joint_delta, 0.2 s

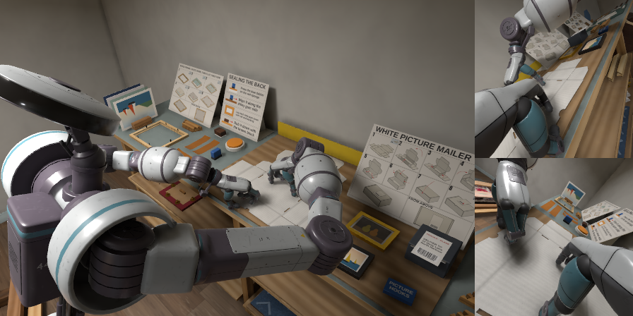R joints 88 26 -72 76 95 -65 -50, 775 17 30, 1 0 -100, 0 100 0, 69, tips 20 -3 153, 21 118 154, 8 54 93. L joints 63 51 -65 125 30 -53 38, 604 66 11, 16 -11 -98, -79 58 -20, 20, tips 25 -31 132, 25 -87 135, 8 -54 93. Torso joints 485. Base. Camera -41 -705 938, 52 64 -57, 73 -68 -9

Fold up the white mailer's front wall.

R479502513487520515469485t506507502i501499501m500500500 L501495500485499512494501t499501502i500500501m500500500 T498 B500500500
